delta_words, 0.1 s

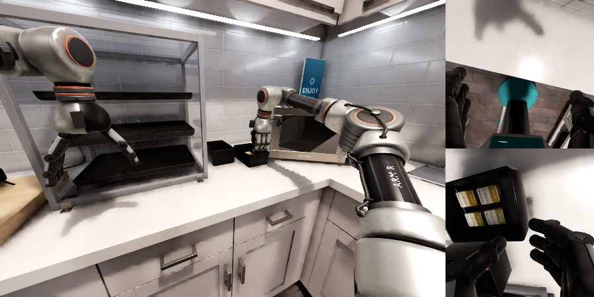R 163 224 687, -9 97 24, 27 25 -93, 29, tips 0 -26 144, 23 20 146, 0 20 146, -23 20 146. L -296 157 320, 0 100 0, 84 0 55, 126, tips 0 76 145, 23 -74 147, 0 -74 147, -23 -74 147. Base. Camera 345, 0 33 94, 100 0 0

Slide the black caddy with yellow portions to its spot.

R right 6 down 10 away 9 tipaway 1 ccw 5 close 4t500504500i500501500m500501500r500501500 L right 0 B500500500
